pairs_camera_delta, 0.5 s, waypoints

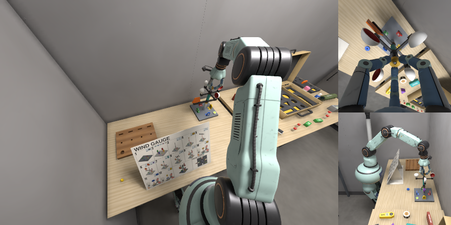R 302 -181 790, 0 57 82, 83 -46 32, 21, tips 0 -18 146, 16 10 146, -17 10 146. Base. Camera 771, 0 -62 -78

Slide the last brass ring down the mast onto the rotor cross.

position x=-1 y=+13 z=+16 grip=-15 thumb thumb_x=+0 thumb_y=+3 thumb_z=-1 index index_x=-6 index_y=-3 index_z=-2 middle middle_x=+6 middle_y=-2 middle_z=-2 | base forward=+0 left=+0 turn_left=+0.0
